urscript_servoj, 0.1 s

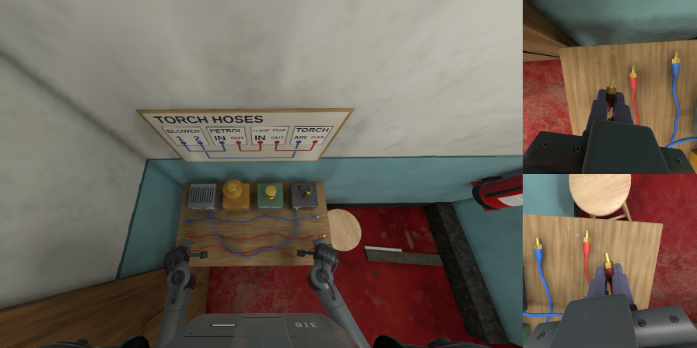R joints -37 9 -18 110 46 -63 52, 192 -277 867, 11 -24 -97, -96 -26 -4, 13. L joints -41 -1 4 111 25 -61 49, 184 351 868, 10 24 -96, 97 -24 4, 13. Torso joints 650. Base. Head 0 69. Camera 216 0 1758, 36 0 -93, 0 -100 0
servoj([-0.6430, 0.1601, -0.3203, 1.9131, 0.8064, -1.1050, 0.9045]) # right
rq_move(220) # right
servoj([-0.7082, -0.0245, 0.0723, 1.9395, 0.4424, -1.0666, 0.8591]) # left
rq_move(220) # left
set_torso([0.650])
set_base([0.000, 0.000, 0.0000])
set_head([-0.0024, 1.1979])

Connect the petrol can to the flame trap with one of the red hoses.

servoj([-0.6330, 0.2096, -0.4039, 1.9688, 0.7997, -1.1122, 0.8420]) # right
rq_move(255) # right
servoj([-0.7362, 0.0100, 0.0162, 2.0068, 0.3821, -1.0731, 0.8236]) # left
rq_move(255) # left
set_torso([0.649])
set_base([0.000, 0.000, -0.0001])
